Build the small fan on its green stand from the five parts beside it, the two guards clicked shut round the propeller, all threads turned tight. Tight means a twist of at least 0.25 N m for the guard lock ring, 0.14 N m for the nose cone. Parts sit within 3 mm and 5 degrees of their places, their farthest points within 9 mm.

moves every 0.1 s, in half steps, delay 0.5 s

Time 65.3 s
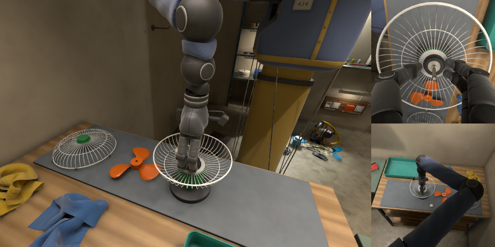C531 R511583347500600499470500405051t500463677i515537678m485536678e467461440

R418496533500434500500t500500501i500500501m500500501
R420500533500434500500i500501500
R424508531500434500500
R430518529500434500500t500499500m500501500
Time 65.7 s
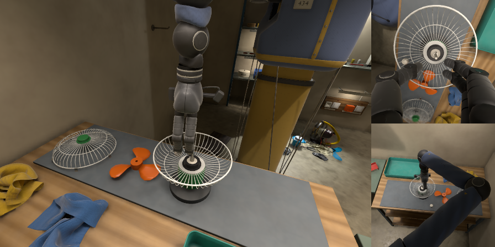C531 R502570351500600499494499400046t500465676i515534678m485534678e464449448

R432530529501434502500
R435546527499434503500
R439562526498436501500
R452572521498450501500
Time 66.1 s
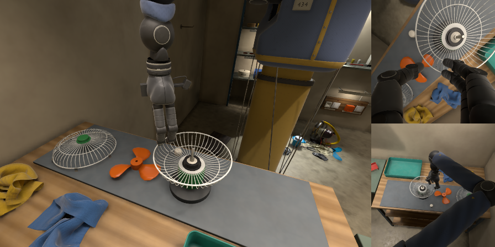C531 R483571358500600499544499410045t500466677i515533678m485533678e460446459

R467580516499464503500
R484564508499480503500
R498542505500492500500
R503520503
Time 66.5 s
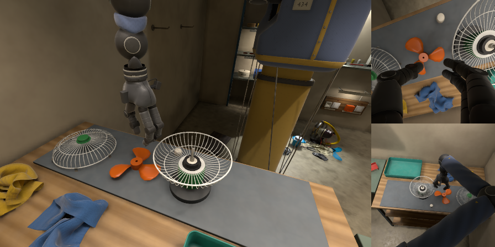C531 R468580364500600500582500443046t500465677i515534678m485534678e458449463

hold
R503496501499500503500
Re500496494
hold
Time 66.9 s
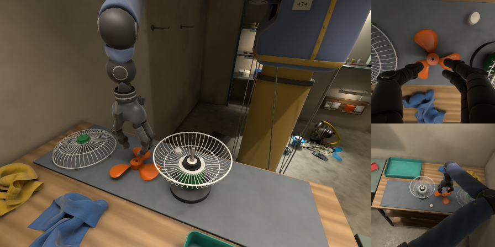C531 R461595366500600500593500464046t500465677i515534678m485534678e458456462

hold
hold
hold
R503512501
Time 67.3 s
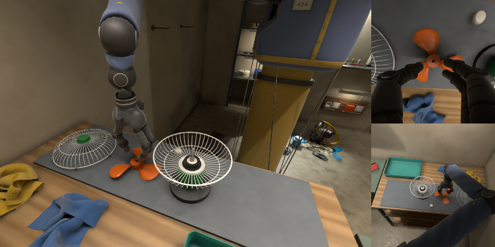C531 R461598367500600500593500464046t500465677i515534678m485534678e458456462

R504528501500502500500
R504534501
R504532501500502500500
R503526501
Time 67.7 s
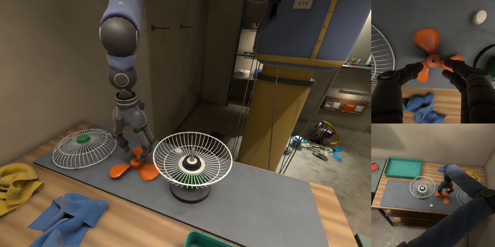C531 R461598367500600500593500464046t500465677i515534678m485534678e459456461

R503520503
R503510503
hold
hold
